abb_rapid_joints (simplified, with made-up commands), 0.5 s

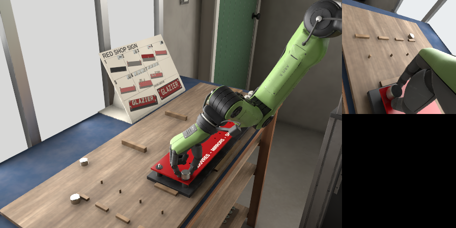R joints 8 22 117 -95 38, 487 -307 68, 0 0 -100, 82 -57 0, 7, tips 12 31 124, 16 61 125, 7 44 72, -10 42 64. Torso joints 739. Base. Camera 982 127 579, -63 -63 -45, -71 71 1
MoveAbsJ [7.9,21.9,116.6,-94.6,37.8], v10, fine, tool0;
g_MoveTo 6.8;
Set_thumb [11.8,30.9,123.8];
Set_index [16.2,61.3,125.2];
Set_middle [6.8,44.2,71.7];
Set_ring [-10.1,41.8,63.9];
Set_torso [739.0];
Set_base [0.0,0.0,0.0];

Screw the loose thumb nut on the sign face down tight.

MoveAbsJ [8.1,21.9,116.6,-94.7,37.8], v10, fine, tool0;
g_MoveTo 15.1;
Set_thumb [7.3,26.1,123.9];
Set_index [22.4,66.6,125.1];
Set_middle [6.8,44.2,70.9];
Set_ring [-10.1,41.7,63.1];
